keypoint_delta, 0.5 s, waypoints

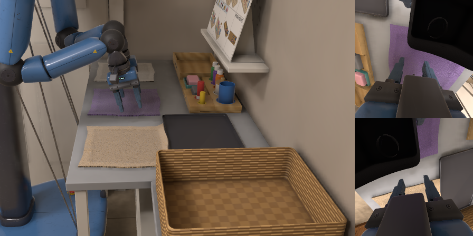R -133 564 1301, 24 97 2, 97 -24 9, 52. L -146 563 1426, 25 97 3, -96 25 -10, 50. Base. Camera 624, 2 42 91, 100 -4 0

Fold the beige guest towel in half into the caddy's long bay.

R500477500 L500477500 B500500500
